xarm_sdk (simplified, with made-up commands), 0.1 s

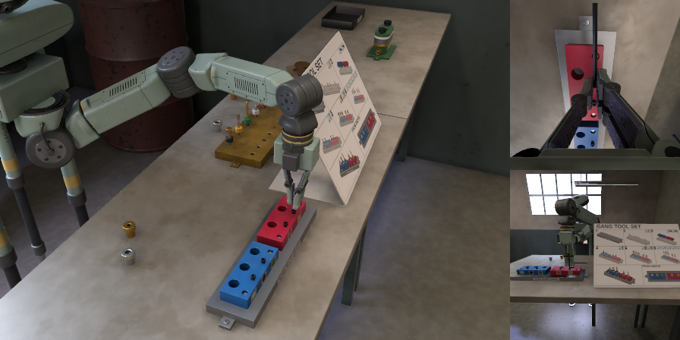R 831 76 91, 0 0 -100, 100 2 0, 4. Base. Camera 1118 -764 767, -34 75 -56, 91 41 -1
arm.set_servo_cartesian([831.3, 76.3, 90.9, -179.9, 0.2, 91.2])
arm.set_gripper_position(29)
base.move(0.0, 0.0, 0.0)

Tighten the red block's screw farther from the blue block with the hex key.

arm.set_servo_cartesian([833.5, 75.5, 88.9, -180.3, 0.4, 59.8])
arm.set_gripper_position(0)
base.move(-0.1, 0.0, 0.0)
